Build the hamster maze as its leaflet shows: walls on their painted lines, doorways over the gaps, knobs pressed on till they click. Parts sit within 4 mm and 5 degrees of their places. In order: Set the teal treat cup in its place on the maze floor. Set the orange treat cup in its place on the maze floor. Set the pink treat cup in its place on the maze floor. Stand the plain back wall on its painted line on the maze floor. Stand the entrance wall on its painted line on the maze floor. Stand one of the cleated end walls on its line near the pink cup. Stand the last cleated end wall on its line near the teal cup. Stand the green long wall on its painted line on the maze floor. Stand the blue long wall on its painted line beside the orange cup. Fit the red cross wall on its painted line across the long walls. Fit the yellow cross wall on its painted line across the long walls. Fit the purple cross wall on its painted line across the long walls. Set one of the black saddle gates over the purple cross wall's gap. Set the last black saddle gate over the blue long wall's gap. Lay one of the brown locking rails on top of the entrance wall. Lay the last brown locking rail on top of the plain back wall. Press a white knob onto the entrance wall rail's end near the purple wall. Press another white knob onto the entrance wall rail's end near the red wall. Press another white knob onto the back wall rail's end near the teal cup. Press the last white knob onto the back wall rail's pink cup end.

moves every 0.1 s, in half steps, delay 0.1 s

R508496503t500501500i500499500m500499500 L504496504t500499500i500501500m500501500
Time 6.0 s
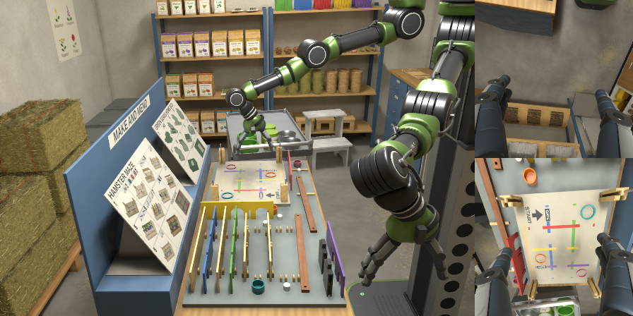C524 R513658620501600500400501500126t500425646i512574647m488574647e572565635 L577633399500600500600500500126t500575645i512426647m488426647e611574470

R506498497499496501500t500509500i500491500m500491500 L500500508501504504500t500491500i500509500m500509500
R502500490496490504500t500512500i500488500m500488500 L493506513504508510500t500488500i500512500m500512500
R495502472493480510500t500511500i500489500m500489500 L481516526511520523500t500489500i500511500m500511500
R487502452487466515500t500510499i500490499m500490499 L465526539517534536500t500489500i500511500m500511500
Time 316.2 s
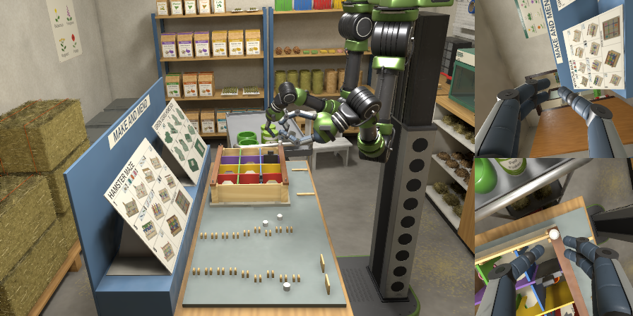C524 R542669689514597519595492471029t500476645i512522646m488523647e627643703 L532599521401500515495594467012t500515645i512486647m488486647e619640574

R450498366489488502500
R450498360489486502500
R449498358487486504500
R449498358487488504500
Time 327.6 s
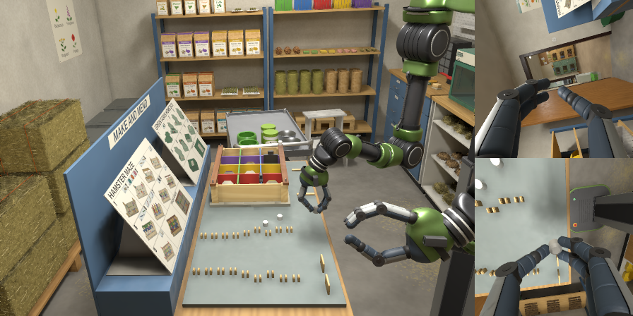C524 R560672529508600499600492497010t500486644i512515647m488511646e644643569 L548599387401500516495594467012t500515645i512486647m488486647e635640440

hold
hold
Rm500496499
B500499500
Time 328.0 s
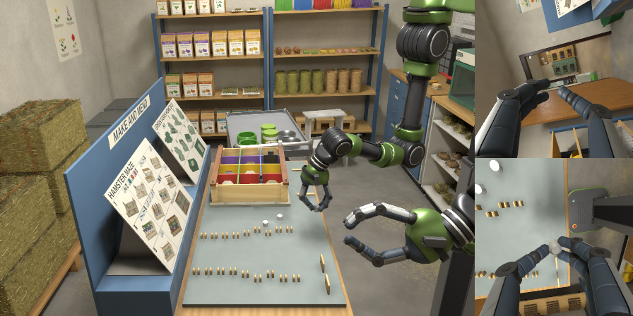C524 R560673529508600500600492497010t500486645i512515647m488512646e645643569 L547599387401500516495594467012t500515645i512486647m488486647e635640440

B502494500
R503498503 B505483500
B508471500
B511460500
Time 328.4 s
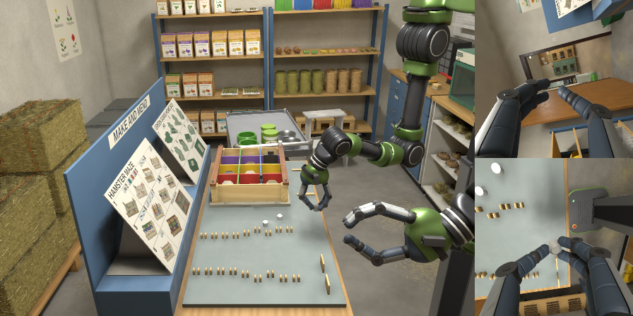C524 R559672531508600500600492497010t500486645i512515647m488512646e644643572 L547600389401500516495594468012t500515645i512486647m488486647e634640443

B513451500
B515444500
B517440500
B518438500
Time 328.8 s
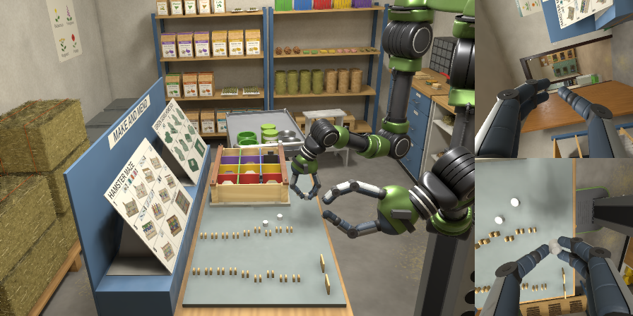C524 R554672553508600500600492497010t500486645i512515647m488512646e639643592 L541599411401500516495594467012t500515645i512486647m488486647e629640463

B517438500
B516441500
B515446499
B513453499
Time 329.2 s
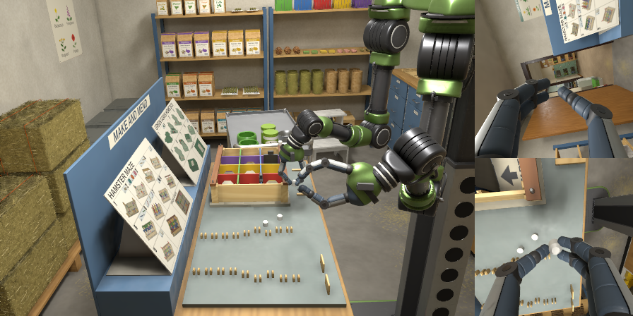C524 R546672579508600500600492497010t500486645i512515647m488512646e631643618 L533599437401500516495594467012t500515645i512486647m488486647e622640489

B510462500
B507473500
B504485500
hold
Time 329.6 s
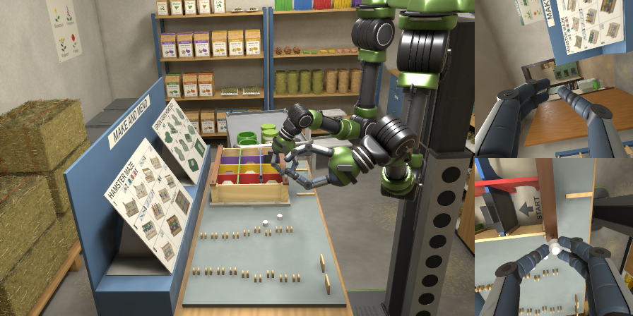C524 R541673597508600499600492497010t500486645i512515647m488512646e626643636 L529599455401501516495594467012t500515645i512486647m488486647e617640506

hold
hold
hold
hold
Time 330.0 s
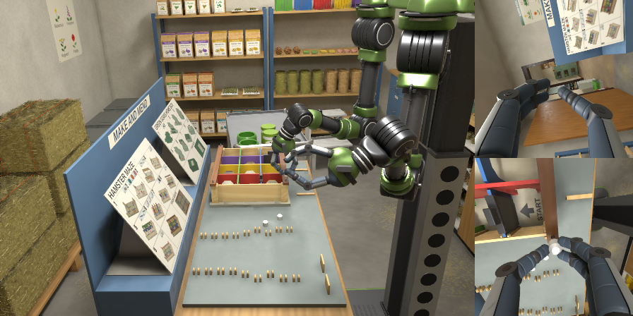C524 R542672596508600500600492497010t500486645i512515647m488512646e626643637 L529599454401500516495594467012t500515645i512486647m488486647e617640507

hold
hold
hold
hold
